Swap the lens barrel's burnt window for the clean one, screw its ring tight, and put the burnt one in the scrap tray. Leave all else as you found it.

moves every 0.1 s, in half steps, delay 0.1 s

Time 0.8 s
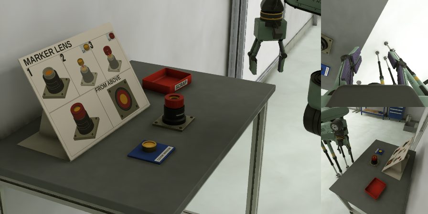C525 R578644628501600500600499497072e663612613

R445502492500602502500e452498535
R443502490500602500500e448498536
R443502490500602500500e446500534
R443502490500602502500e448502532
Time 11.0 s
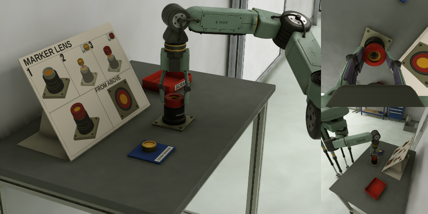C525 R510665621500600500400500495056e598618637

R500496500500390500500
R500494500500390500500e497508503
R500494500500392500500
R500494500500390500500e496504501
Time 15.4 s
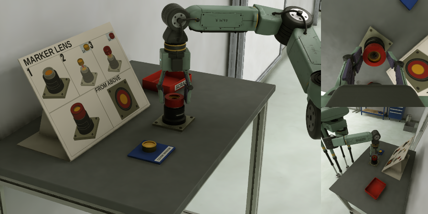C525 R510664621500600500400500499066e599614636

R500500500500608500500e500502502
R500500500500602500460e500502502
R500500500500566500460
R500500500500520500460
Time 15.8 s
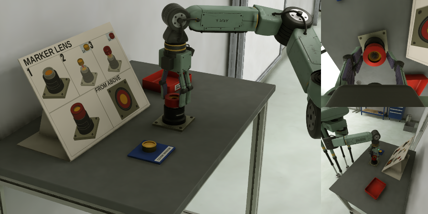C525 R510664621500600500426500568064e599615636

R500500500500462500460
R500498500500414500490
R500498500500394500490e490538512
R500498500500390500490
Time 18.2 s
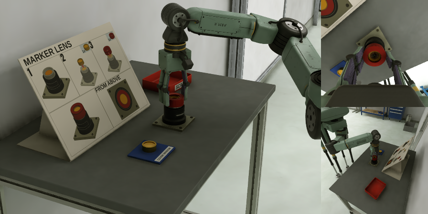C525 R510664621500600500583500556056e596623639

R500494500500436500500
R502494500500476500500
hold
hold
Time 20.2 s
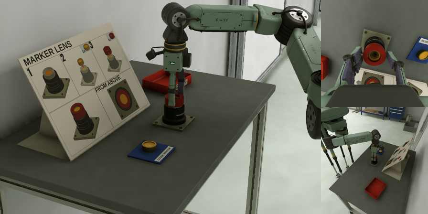C525 R510664621500600500477500403066e598614636

R500500500500608500500e502498500
R500500500500608500500e500500500
R500500500500610500500e500500500
R500500500500608500500e501508504
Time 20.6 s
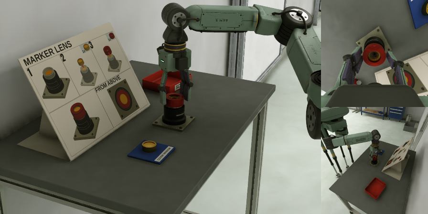C525 R510664621500600500409500459066e598614636

R502502500500608500500e500504502
R500502500500606500500e502494498
R500500500500608500500e500500500
R500500500500600500460
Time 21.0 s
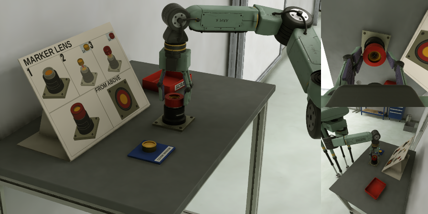C525 R510664621500600500407500537066e599614636

R500500500500568500460
R500498500500520500460
R500498500500462500460
R500498500500414500490e493534514
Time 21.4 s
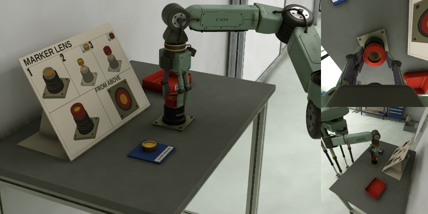C525 R510664621500600500426500567057e599613635

R500496500500394500490
R500496500500392500490
R500496500500392500500
R500494500500392500500
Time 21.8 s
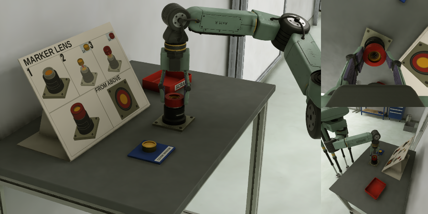C525 R510664621500600500400500496056e598620638

R500494500500390500500e496506501
R500494500500390500500
R500494500500390500500e496504501
R500494500500392500500e497490497
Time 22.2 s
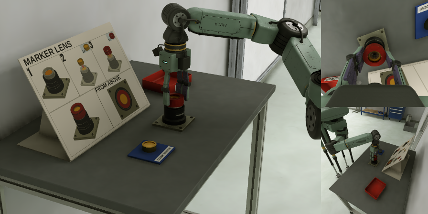C525 R510664621500600500435500424056e597624639

R500494500500392500500
R500494500500392500500e498496498
R500494500500390500500e502490498
R500494500500392500500e498496498
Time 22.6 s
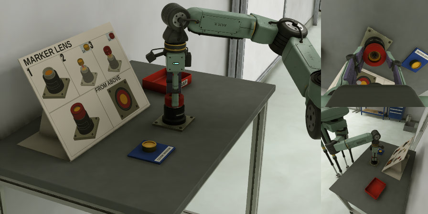C525 R510664621500600500512500401056e596624639

R500494500500390500500e502492498
R500494498500390500500
R500494498500392500500e498496498
R500494498500392500500e502492498
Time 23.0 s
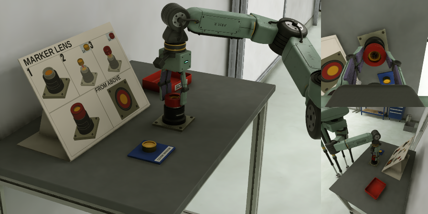C525 R510664621500600500580500440056e596624639

R500494500500390500500
R500494500500390500500e500494498
R500494500500388500500
R500494498500392500500e498504500
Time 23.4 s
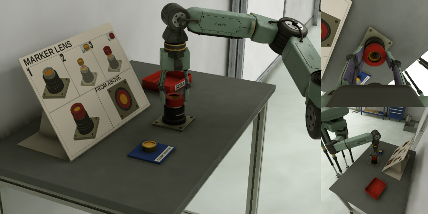C525 R510664621500600500598500519056e596623639

R500494498500392500500e502492498
R500494500500398500500
R502498500500438500500
R500502500500478500500
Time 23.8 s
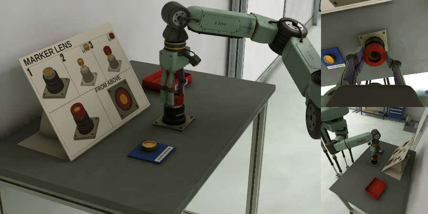C525 R510663621500600500558500581056e596624639

hold
hold
R502484500
R502470502
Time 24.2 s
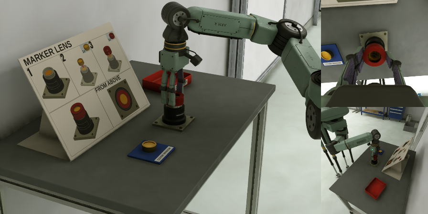C525 R510663621500600500555500584056e596625639

R508460510
R517460523
R536474545
R555494566e564486500
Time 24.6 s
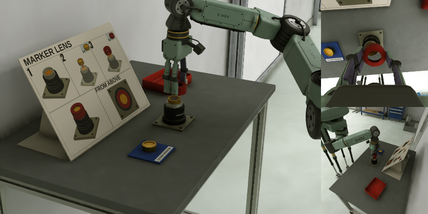C525 R513655624499600500555500584056e597621638

R561522573e578486499
R556546568e568510504
R542570552e551536509
R529584539
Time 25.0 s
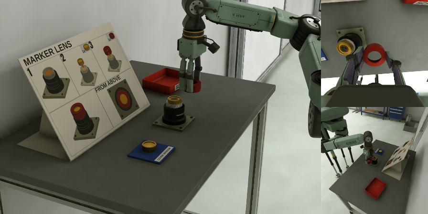C525 R525661639499600500555500584056e612621639

R517582521
R508566508
R503548503
R502528502
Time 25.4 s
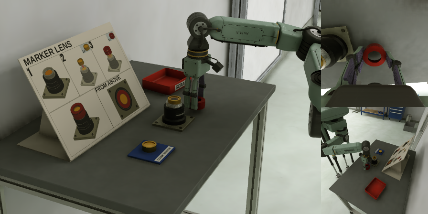C525 R529678643500600500555500584056e618630641

R500514500
R500504500
hold
hold
R500502500500500500515
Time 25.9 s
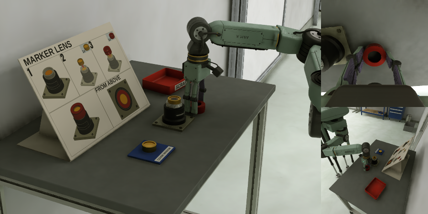C525 R529680643500600500555500584056e618632641

R500502500500500500510
hold
hold
R500490500
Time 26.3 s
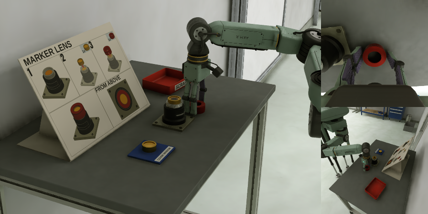C525 R529681643500600500555500584067e618632641

R500474500
R500452498
R497432495
R489418486
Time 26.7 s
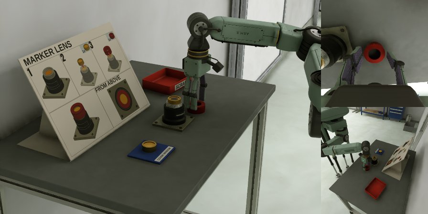C525 R529675643500600500555500584067e618629641

R476412473
R462426455
R450446439
R444472430500500500488
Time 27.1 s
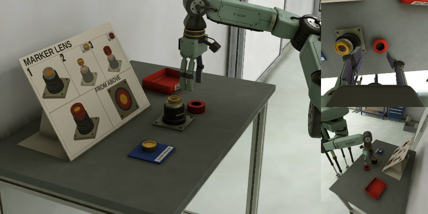C525 R524658637500600500555500584067e611620638

R444500430
R453522443
R469536462e471504498
R484538481
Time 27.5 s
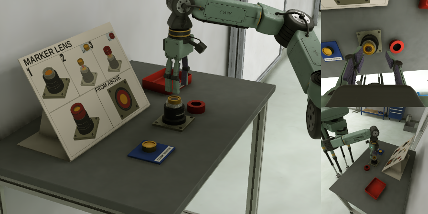C525 R512656623500600501555499584056e599617637

R494530493
R500520500498500500460
R500512502500500500460
R500506500500500500460
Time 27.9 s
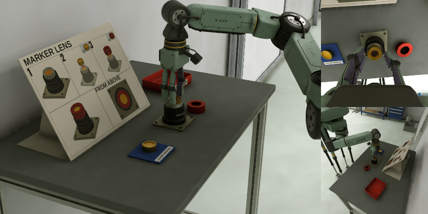C525 R510662621500600500555500583051e597619637

R500502500500500500460
R500500500500500500490
R500500500500500500490
R500500500500500500490
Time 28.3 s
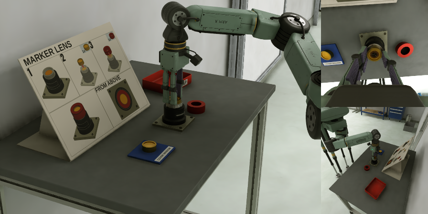C525 R510663621500600500555500583039e597619638

hold
hold
R500488502
R499474506500502500500
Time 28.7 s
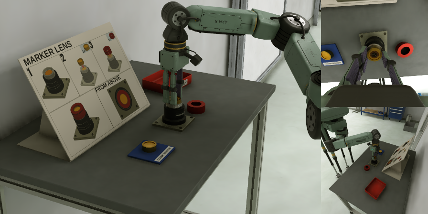C525 R510663621500600500555500583038e597619638

R499474525500506500500
R498482549500510500500
R500490576500514500500
R500494592500516500500
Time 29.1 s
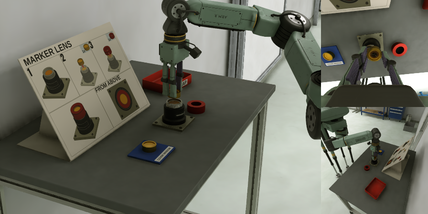C525 R510658626500600500558500581038e597618637

R498500603500518500500
R497504601502518500500
R497506599502518502500
R497506599502518502500
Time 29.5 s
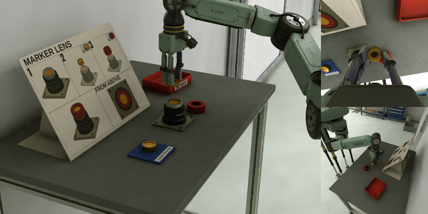C525 R510658648501600499569500573038e597619638

R497510601502518502500
R497514599502518500500
R499518598502518500500
R498520593502516502500
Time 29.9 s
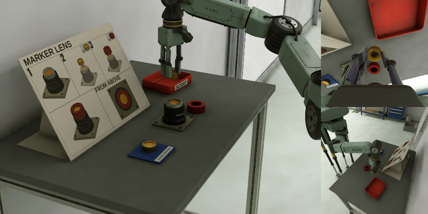C525 R510660669500600499578501563038e591622637

R497524580504514501500
R497526562504512499500
R498524539502510500500
R499520523
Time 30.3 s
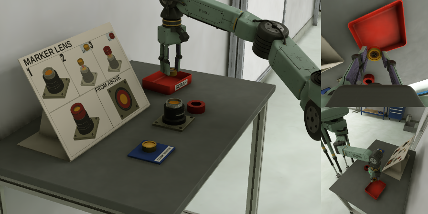C525 R510665687500600499584500554038e581625636

R498512509502502502500
hold
hold
hold
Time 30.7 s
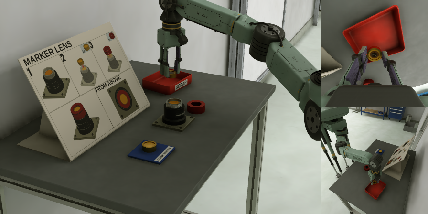C525 R510668690500600500586500551038e580627636

R498512500
R496526499
R494540499
R494542499
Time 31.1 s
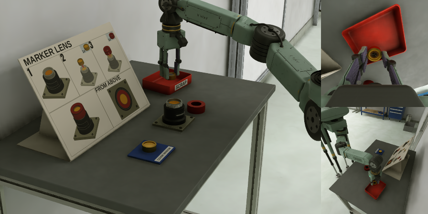C525 R509671689500600500586500551038e581628637

R498534500
R500524500
R500512500
hold
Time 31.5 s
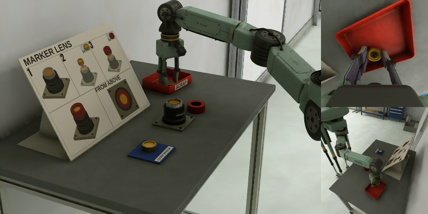C525 R509678689500600500586500551038e582632638

hold
R500502500500500500514
R500502500500500500509
hold
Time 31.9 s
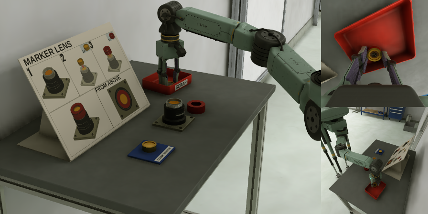C525 R509679689500600500586500551040e582632638

hold
R500490500
R500472500
R499454496
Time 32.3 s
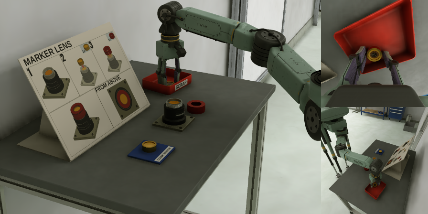C525 R509678689500600500586500551047e582632638

R498444492500498500500
R496446472500494500500
R491450441500492500500
R487462413500490498500
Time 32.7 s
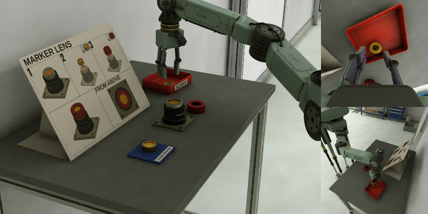C525 R508667687499600500585500553047e581626636

R487472401500490498500
R485480393498488500507
R484484391498488500500
R484488389498488500500
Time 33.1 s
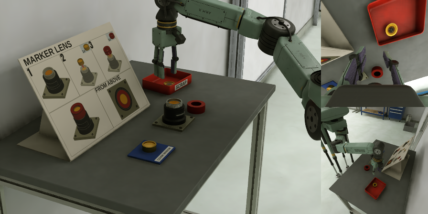C525 R505661666500600501580500560049e588622637

R484492391498488500500
R484496391498488498500
R482498391498488498500
R482500387498488500500e484486491
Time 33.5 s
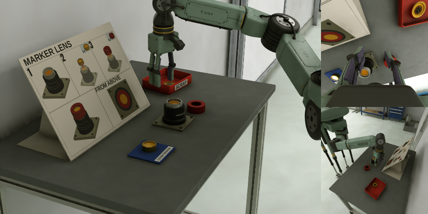C525 R501659643500600501575500567054e589619636

R484502391498490500500
R484504391498488500500
R482508389498488498500
R482510391498488498500
